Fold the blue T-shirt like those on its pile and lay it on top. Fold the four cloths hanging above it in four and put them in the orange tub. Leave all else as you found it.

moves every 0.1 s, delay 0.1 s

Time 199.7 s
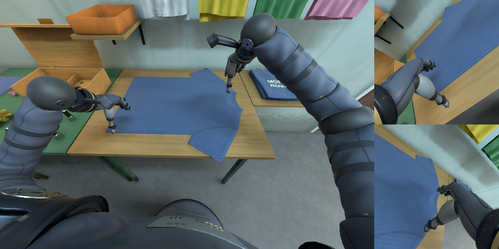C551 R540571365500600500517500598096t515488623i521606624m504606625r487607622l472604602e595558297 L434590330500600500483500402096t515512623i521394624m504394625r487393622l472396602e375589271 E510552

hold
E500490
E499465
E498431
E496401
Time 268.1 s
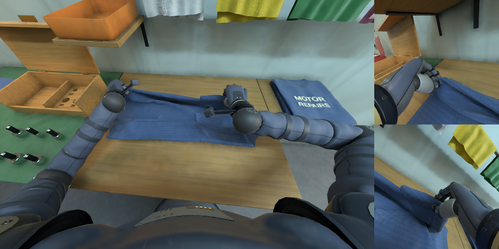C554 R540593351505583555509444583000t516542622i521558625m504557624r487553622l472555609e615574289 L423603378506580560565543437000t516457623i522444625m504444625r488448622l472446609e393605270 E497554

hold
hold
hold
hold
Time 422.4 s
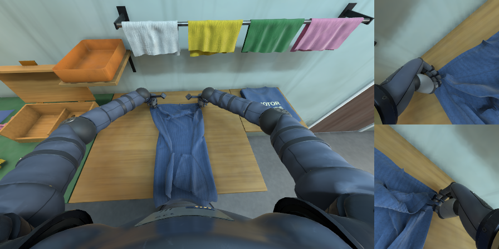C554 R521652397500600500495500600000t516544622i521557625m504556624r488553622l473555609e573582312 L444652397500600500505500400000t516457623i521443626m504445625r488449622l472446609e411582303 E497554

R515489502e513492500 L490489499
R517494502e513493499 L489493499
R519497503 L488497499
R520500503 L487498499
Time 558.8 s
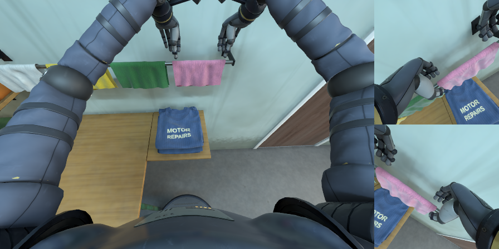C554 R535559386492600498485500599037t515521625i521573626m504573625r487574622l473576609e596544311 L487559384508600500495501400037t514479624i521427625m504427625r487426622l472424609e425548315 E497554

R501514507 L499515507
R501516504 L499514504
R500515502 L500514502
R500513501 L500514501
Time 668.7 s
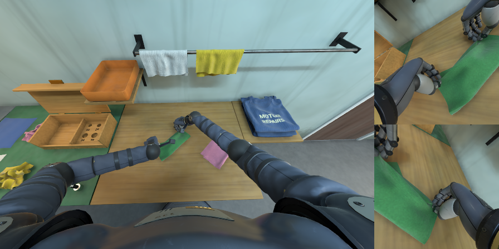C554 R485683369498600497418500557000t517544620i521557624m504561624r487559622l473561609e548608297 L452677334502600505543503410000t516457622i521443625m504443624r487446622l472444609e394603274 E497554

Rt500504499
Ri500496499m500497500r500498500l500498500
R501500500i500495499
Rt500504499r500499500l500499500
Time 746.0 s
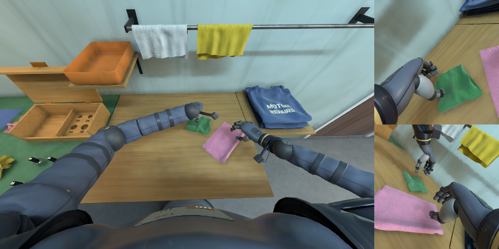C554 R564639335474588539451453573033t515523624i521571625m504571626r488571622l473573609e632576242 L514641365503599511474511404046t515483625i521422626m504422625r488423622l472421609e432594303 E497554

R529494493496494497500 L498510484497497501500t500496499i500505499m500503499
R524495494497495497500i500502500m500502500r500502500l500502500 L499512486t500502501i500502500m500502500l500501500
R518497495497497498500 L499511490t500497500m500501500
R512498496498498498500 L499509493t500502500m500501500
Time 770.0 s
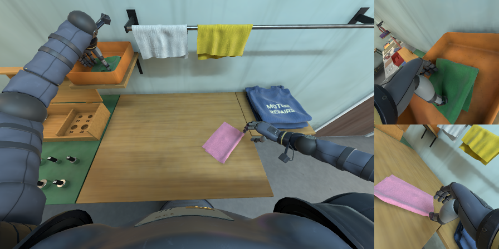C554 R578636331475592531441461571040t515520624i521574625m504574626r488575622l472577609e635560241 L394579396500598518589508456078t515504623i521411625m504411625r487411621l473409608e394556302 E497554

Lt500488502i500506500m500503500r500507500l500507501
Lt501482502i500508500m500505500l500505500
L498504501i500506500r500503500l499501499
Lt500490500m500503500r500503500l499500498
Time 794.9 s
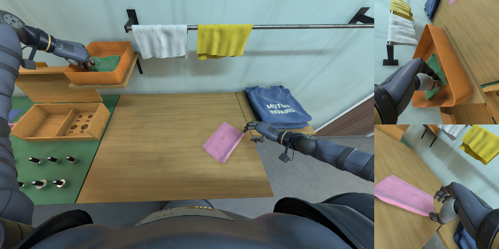C554 R578636331475592531441461571040t515520624i521574625m504574626r488575622l472577609e636560241 L387577384479587544404490475000t514459626i517450625m506456569r490460561l479461555e379558287 E497554

L499499499499500505500m500500497l500500498
L499500499498499508500m500500497r500499498l500499498
L498500498497498509500m500500497r500499498l500499498
L498500498497499509500
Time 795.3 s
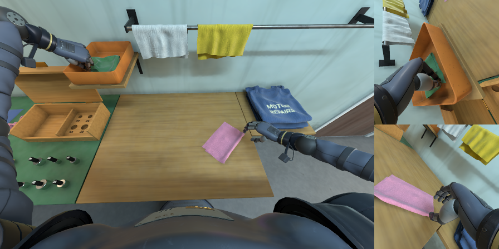C554 R578636331475592531441461571040t515520624i521574625m504574626r488575622l472577609e636560241 L386577384471586542405481474000t513459626i517450625m506456565r490460558l479460553e379557288 E497554

L498500498498499509500m500499498r499499499l500499499
L497500499498498509500e500493502
L497501498497498508500m500499499r499499499l500499499
L498501498498499507500r500498499
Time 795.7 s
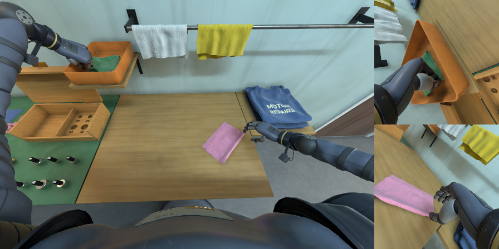C554 R578636331475592531441461571040t515520624i521574625m504574626r488575622l472577609e636560241 L384577383458583537410466473000t513459626i517450625m506455563r490459557l478459551e379554288 E497554

L498502499498499506500
L498502499498499505500
hold
hold
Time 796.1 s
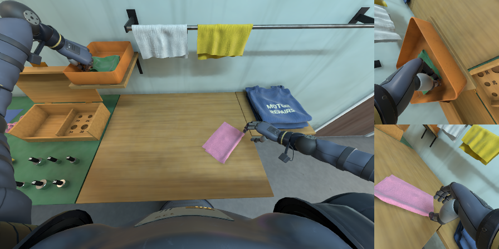C554 R578636331475592531441461571040t515520624i521574625m504574626r488575622l472577609e636560241 L383578382452580535413459473000t513459626i517450625m506455563r490457556l478458551e380554289 E497554

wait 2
Lt502497499i500501500m500500501r500500501l500500501
Lt501499498i500499500m500501505r500501504l501501504
Lt501498498m500501507r500502506l501502506
Lt501496498i501501499m500501507r500502506l501502505
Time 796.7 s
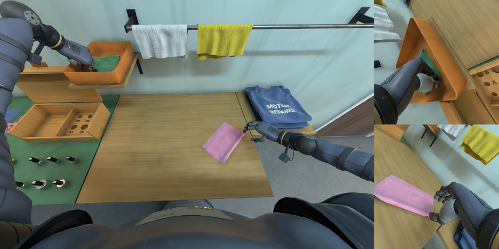C554 R578636331475592531441461571040t515520624i521574625m504574626r488575622l472577609e636560241 L383578382452580535413460473000t514461625i517450625m506456567r490458560l479460554e380554289 E497554

Lt501497499i500499500m500500505r500501505l500501504
Lm500500504
Lr500500502l500500502
hold
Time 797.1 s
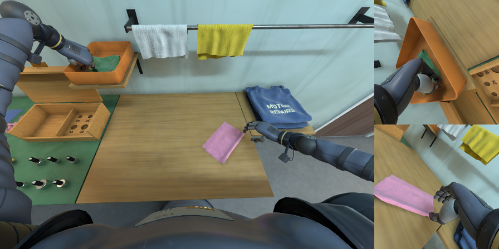C554 R578636331475592531441461571040t515520624i521574625m504574626r488575622l472577609e636560241 L383578382452580535413460473000t514461625i517450625m506456573r490459565l478461559e380554289 E497554

Lm500500501r500500501
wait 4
Lt501499499i500496501
Lt500504499i499491501
Lt501507499i499486501
Lt500507500i498485502l500500501
Li499493499
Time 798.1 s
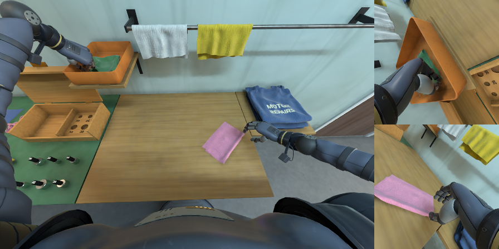C554 R578636331475592531441461571040t515520624i521574625m504574626r488575622l472577609e636560241 L383578382452580535413460473002t514466624i516442627m506456574r490459565l478461559e380554289 E497554

Lt500502500
hold
Lt501499500
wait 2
L500499498
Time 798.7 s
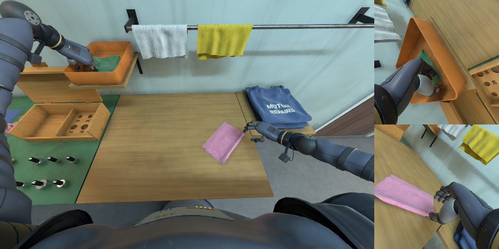C554 R578636331475592531441461571040t515520624i521574625m504574626r488575622l472577609e636560241 L383578382452580535413460473006t515468624i516438626m506456574r490459566l478461560e380554289 E497554

L501498496
L501499496t500501500
hold
L499500499
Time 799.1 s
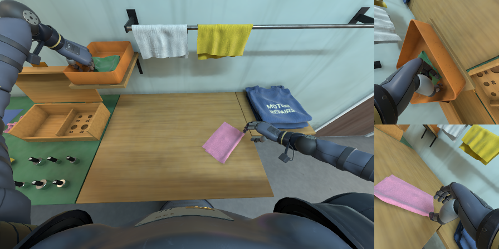C554 R578636331475592531441461571040t515520624i521574625m504574626r488575622l472577609e636560241 L383577381452580535413460473006t515469624i516438626m506456574r490459566l478461560e379554288 E497554

hold
hold
hold
L501497497
L502493493500499500500t500502500i499497500
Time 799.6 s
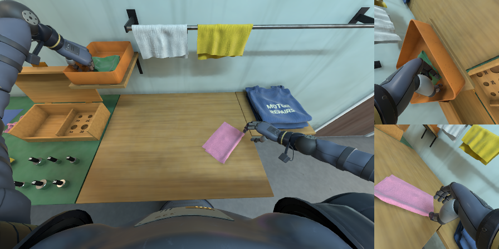C554 R578636331475592531441461571040t515520624i521574625m504574626r488575622l472577609e636560241 L383577381452580535413460473007t515469624i516438626m506456574r490459566l478461560e379554288 E497554

L504487491500497499500
L505484492499495496500t500503500i499496500
L505484495499491493500
L505486497498488491500t500503500i500497500
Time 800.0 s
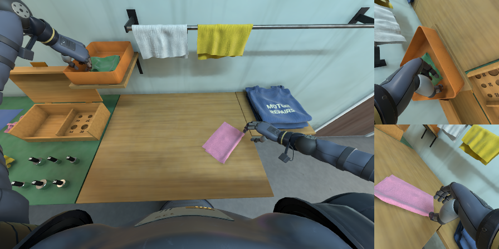C554 R578636331475592531441461571040t515520624i521574625m504574626r488575622l472577609e636560241 L385572378453582532413463468011t515472624i515435626m507456574r490459566l478461560e378553287 E497554

L504488499498487490500
L503489500499487490500t500503500i500497500
L503490499500487490500
L503490499500487490500t500503500i500497500
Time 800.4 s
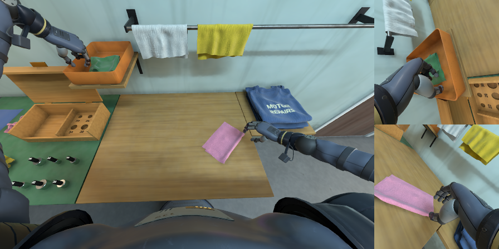C554 R578636331475592531441461571040t515520624i521574625m504574626r488575622l472577609e636560241 L387566376462590521417476450016t515475624i515431626m507456574r490459566l478461560e378551288 E497554

L504490500499487490500
L505489501500487491500t500503500i500497500
L506490501500487491500t501503500
L505491501500486491500t501503500i500497500
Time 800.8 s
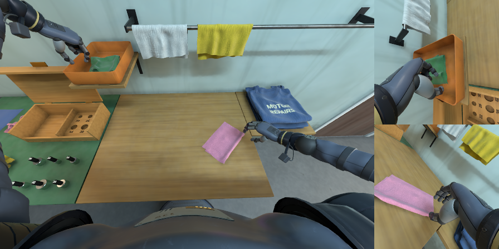C554 R578636331475592531441461571040t515520624i521574625m504574626r488575622l472577609e636560241 L389563376470594514424486436020t515477624i515429626m507456574r490459566l478461560e379550288 E497554

L505491501500486491500t500503500i500497500
L506491501501487491500t500503500i500497500e497497497
L506492502501488492500t500503500
L505494501500490493500i500498500
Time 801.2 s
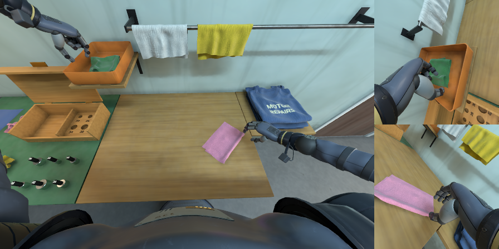C554 R578636331475592531441461571040t515520624i521574625m504574626r488575622l472577609e636560241 L392559377481598510438496422025t515481624i515425626m506456574r490459566l478461560e378550288 E497554

L504496501500492495500
L503497501500494496500t500501500
hold
hold
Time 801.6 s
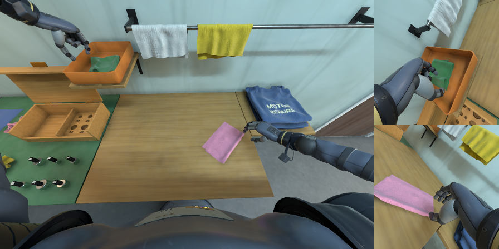C554 R578636331475592531441461571040t515520624i521574625m504574626r488575622l472577609e636560241 L394557377487599508447500415027t515482624i515424626m506456574r490459566l478461560e378549287 E497554

hold
Lt500501500i500498500m500500501
Lt500507501i501491501m499499512r500500504l501501501
Lt500517501i503483501m498486535r499499525l502504512
Lt500525499i505477499m498463546r496474551l499490538
Lt500523498i505480498m498443537r496448551l494458546
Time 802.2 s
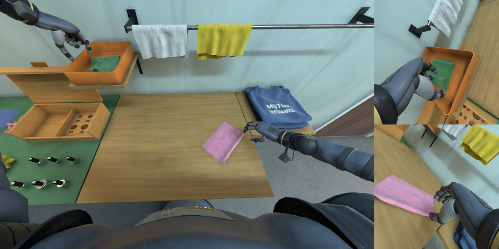C554 R578636331475592531441461571040t515520624i521574625m504574626r488575622l472577609e636560241 L394557377487599508446500416040t515490625i516414627m505455589r490461573l479463563e378549287 E497554

Lm500457517r498437529l491437529
Lm500475502l494449506
Lm500488499r501482498l499472494
Lr501493498l500489495
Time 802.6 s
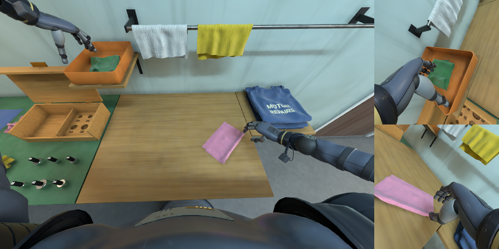C554 R578636331475592531441461571040t515520624i521574625m504574626r488575622l472577609e636560241 L394557377487599508446500416096t515512623i521396625m504401626r487400623l472407607e378549287 E497554

hold
R501501500 L501499496t500498501i500499500m500501500r500500499l500499500
R501502501500499501500 L504497488501500499500r500502500
R502504503500497501500i500499500m500499500 L508494477503500497500t500494501i500505500m500505500r500505500l500502501
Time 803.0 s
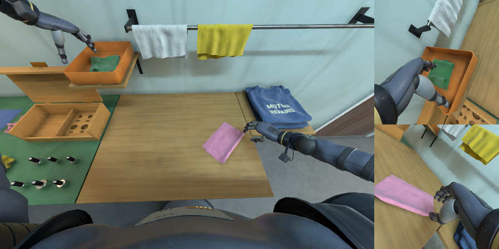C554 R578637331475592530441461571040t515520624i521574625m504574626r488575622l472577609e636560241 L394557376487599508446500416096t515512623i521396625m504395625r488394621l472398603e377550286 E497554

R504507504500495501500 L512493466503500495500t500495501i500505501m500505500r500505500l500502501
R506509505500494502500t500501500r500499500l500499500 L517494459503500495500t500493500i500506500m500505500r500505500l500506503
R506509505500494503500 L522496458502500495500t500494500i500505500m500505500r500505500l500505503
R505509505500494503500 L526500461501501495500t500495500i500505500m500505500r500505500l500506503
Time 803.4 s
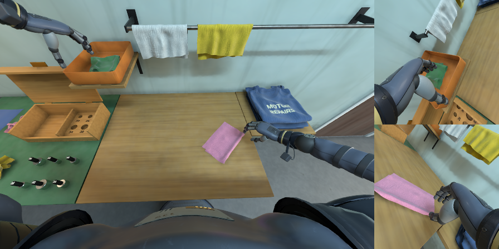C554 R580639333471591529438459567039t515520624i521573625m504574626r488575622l472577609e635564243 L399555364493599512447507416090t515505624i521401625m504400625r488400621l472400605e370553276 E497554

R505509504500494503500 L531506466500502495500t500495500i500505500m500505500r500505500l500502501
R505509504501494503500 L534512470499503495500t500495500i500505500m500505500r500505500l500504502
R504508504501494503500 L534518475498505496500i500504500m500505500r500505500
R503506504500494502500i500499500m500499500r500499500 L534523479497506497500t500496500i500504500m500505500r500505500l501504502e496503489
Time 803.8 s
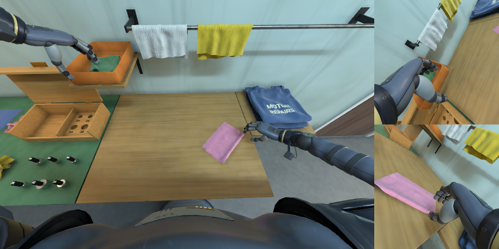C554 R582643335465590526434456561038t515521624i521573625m504573626r488574622l472576609e633571244 L412557348499599514445511417076t515499624i521408625m504406625r488406621l472406607e365555265 E497554

R503505503500495502500 L535526482497506497500t500498500i500501500m500501500r500504500
R503505503500495503500 L535527483497507497500t500493500i500503500m500501500r500505500l500503501
R503506503500496502500 L534528484498507498500t500499500i500501500r500503500
R502505503501497501500t500501500l500499500 L533529485498507499500t500495500i500503500m500502500r500504500l500502500
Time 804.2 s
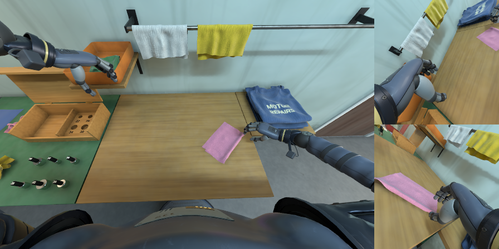C554 R583646336458588523430453554037t515521624i521573625m504573625r488573622l472576609e630579247 L429569339505599509437510423067t515493624i521412625m504410625r488413621l473412610e364558262 E497554

R502505502 L533530485499507499500t500499500r500502500l500499500
R502505502500499501500 L534529485499507499500t500496500i500505500m500505500r500503500l500501499
R502505503 L534530485499507499500m500505500l499499499
R502505503i500499500 L533531486500507500500t500496500i500504500m500505500r500503500l499500499
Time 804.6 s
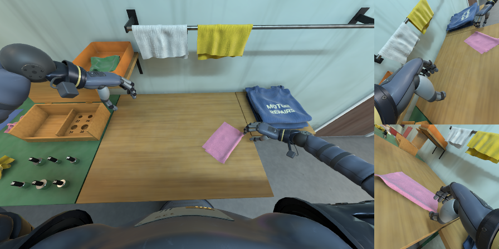C554 R584648337457587523430452552036t515521624i521572625m504573625r488573622l472575609e629581248 L442581333507600507431510429062t515491624i521415625m504412625r488415621l473414610e365562264 E497554

R502504503 L532532486500507500500m500505500l499498499
R502504502 L531532487500508499500t500496500i500502500m500501500r500503500l499501498
R501504502 L530533488500508499500t500499500m500501500l499498499
R501504502t500501500m500499500r500499500l500499500 L530534488500507500500t500499500m500501500r500503500l500502498
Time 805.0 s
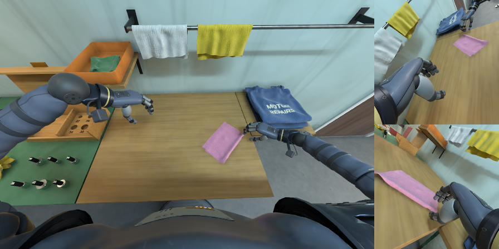C554 R585650339457587523430452552036t515521624i521572625m504573625r488573622l472575609e628584249 L458596326508600506422510438053t515486624i521419625m504418625r488419621l473418611e370572269 E497554

R501504502 L529535489500507500500t500495500i500503500m500503500
R501504502 L527535491500507500500t500497500i500504500m500505500r500503500
R501503502 L524532493501507500500i500501500m500501500l500501500e512518508
R501502501 L520526494501506500500t500494500i500504500m500502500l500502500
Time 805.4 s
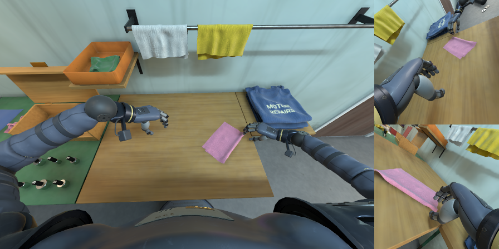C554 R585652339457587523430452552035t515522624i521572625m504572625r488572622l472574609e627585250 L470611322508600505416510447046t515483624i521422625m504421625r488422621l473420609e375581273 E497554

R500502501 L515519496500504500500t500499500i500501500
L509513497500503500500t500496500i500503500m500502500l500501500
R500500500 L504506499t500503500i501500500m500502500
hold
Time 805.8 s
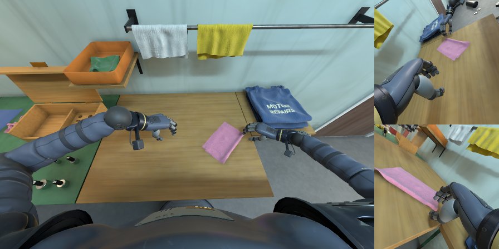C554 R585653340457587523430452552034t515522624i521572625m504572625r488572622l472574609e627586250 L476618320508600505413510452042t515480624i521424625m504422625r488423621l473421609e378584274 E497554

Li500499500
Lt500501500
R499500500500500499500
R498500501499501497500
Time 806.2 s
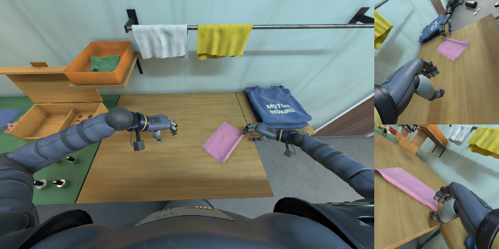C554 R585653340457587523430452552034t515522624i521572625m504572625r488572622l472574609e627586250 L476619320509600505413510452044t515483624i521424625m504424625r488423621l473421609e378584274 E497554

R496500503497501495500
R493500505495501492500
R491500506494502491500
R490500506494502491500
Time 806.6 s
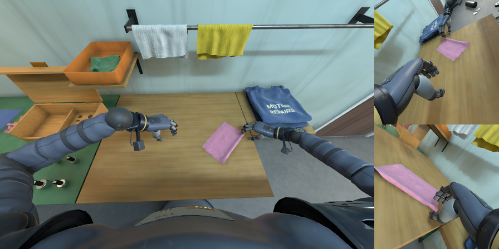C554 R583653341465592518427461556034t515522624i521572625m504572625r488572622l472574609e628583252 L476619320509600505413510452044t515483624i521424625m504424625r488423621l473421609e378584274 E497554

R491501505495502490500
R492502505495502490500
R492504505495502491500
R494506505495502492500
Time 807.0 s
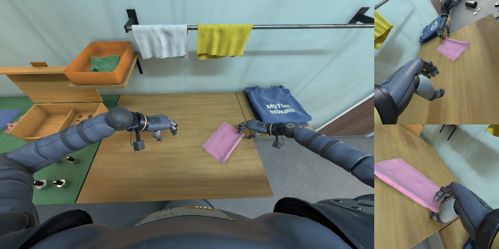C554 R580654343479597511424477561034t515522624i521572625m504572625r488572622l472574609e629578257 L476619320508600505413510452044t515483624i521424625m504424625r488423621l473421609e378584274 E497554

R495507504496501494500
R497507503497501496500
R498506502498501497500
R499505501
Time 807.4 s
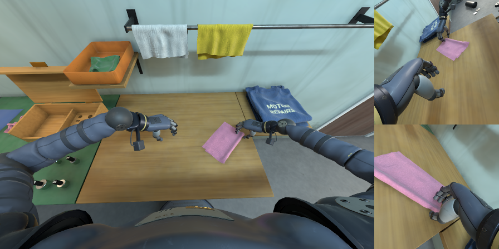C554 R578657345488599506424486563034t515522624i521572625m504572625r488572622l472574609e628578261 L476619320509600505413510452044t515483624i521424625m504424625r488423621l473421609e378584274 E497554

R499504500
hold
R500504500500499500500t499501500
hold
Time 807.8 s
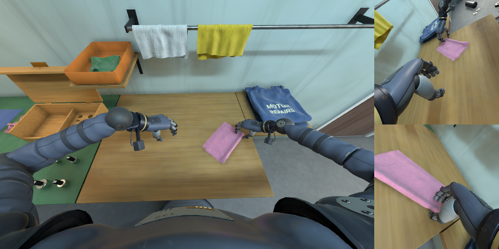C554 R578657345489599506424488563035t516522624i521572625m504572625r488572622l472574609e627578263 L476619321509599505413510452044t515483624i521424625m504424625r488423621l473421609e379584275 E497554

R499504499500500500500
Rt499502500 L500500500
Rt499502500
Rt500501500r500497500l500497500
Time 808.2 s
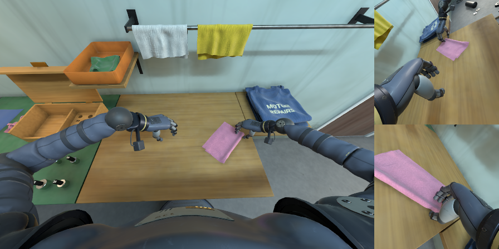C554 R578657345490599506424488564035t515522624i521572625m504572625r488572622l472574609e627578263 L476619320509599505413510452044t515483624i521424625m504424625r488423621l473421609e378584275 E497554

Rt500506499i500498500m500498499
Rt501512498i500495499m500496499
Rt501518496i500492499m500495499
Rt501515496i500493498m500496499
Rt499492502i500502501m500501501
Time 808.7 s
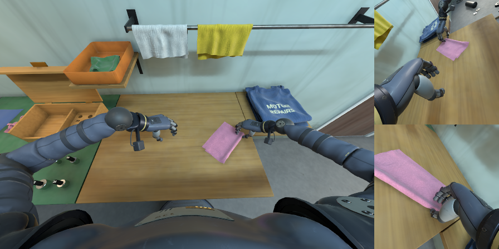C554 R578658345490599505424488564020t516532623i521567624m504568624r488569622l472571609e627578263 L476619320509599505413510452044t515483624i521424625m504424625r488423621l473421609e378584274 E497554

hold
Rt499486503
Rt499488502
R501502500t500496501i500499500m500499500r500495500l500495500
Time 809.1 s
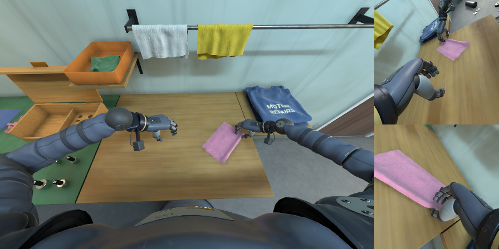C554 R578658345489599506424488564024t515529623i521569625m504569625r488569622l472571609e627579263 L476619320509599505413510452044t515483624i521424625m504424625r488423621l473421609e379584274 E497554

Rt500503500i500497500m500498500r500494500l500494500
Rt500510498i500494499m500497499
Rt500512497i500494498m500497499r499500500l501500500
R499502500t501512497i500494498m500496499r500502500l500501500
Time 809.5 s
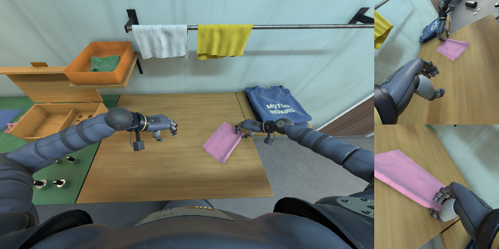C554 R578658345489599506424488563017t516534623i521564625m504567625r488564622l472566609e627579263 L476619320509599505413510452044t515483624i521424625m504424625r488423621l473421609e378584274 E497554

Rt501508498i499496499r500498500l500498500
Rt500506498i499496499m500497499r500496500l500496500
R500500500t500504499i500497500m500497500
Rt500504499i500497500m500497500r500497500l500497500
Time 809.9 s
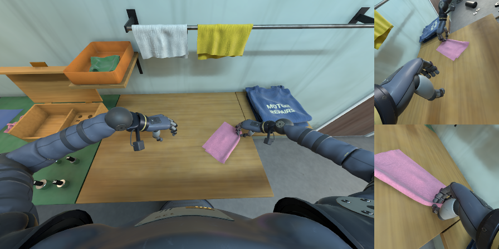C554 R578658345489599506424488563003t516543620i520559623m504563624r487562622l472564609e627579263 L476619320509600505413510452044t515483624i521424625m504424625r488423621l473421609e378584274 E497554

R499500501
Rt500504499i500496499m500497499r500497500l500498500
Rt501505499i500495499m500497499l500498500
Rm500497499r500498500
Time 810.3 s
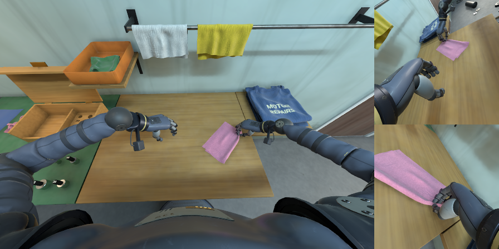C554 R578658345489599506424488563001t516544621i521559624m504561624r487559622l472561609e627579263 L476619320509599505413510452044t515483624i521424625m504424625r488423621l473421609e378584274 E497554

R499501501t500506498m500497499r500498500l500498500
Ri500494498m500497499
Rm500497500
Rt500507498r500499500l500499500
hold
Rm500497499r500499500l500499500
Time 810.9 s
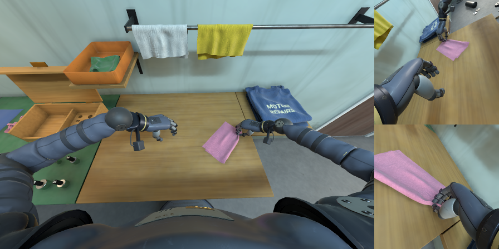C554 R577658346489599506424488563000t516544621i521559624m504559625r487557622l472558609e627579263 L476619320509599505413510452044t515483624i521424625m504424625r488423621l473421609e378584274 E497554

Rt500508497i499493498m500496499r500499500l500499500
hold
Rr500499500
Ri500492498r500499500l500499500
hold
Rr500499500
Rm501496498
R501500498501501501500t500509496
R501498495502503503500l501499500
